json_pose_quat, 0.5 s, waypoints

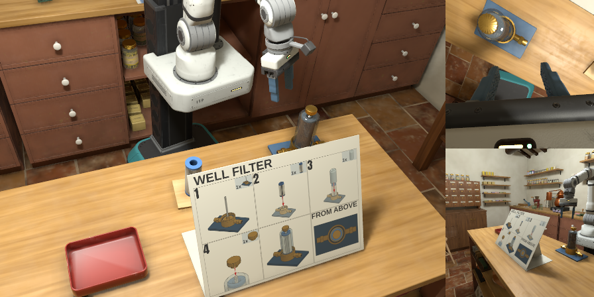R 540 -2 233, 19 10 -98, 37 -93 -2, 60. Camera 1261 -674 956, -59 40 -70, 51 86 6
{"arm": {"position": [0.540, -0.002, 0.233], "rotation": [0.032, -0.976, -0.188, -0.105], "gripper": 0.060}}

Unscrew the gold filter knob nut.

{"arm": {"position": [0.595, 0.062, 0.235], "rotation": [-0.002, -0.986, -0.164, 0.001]}}
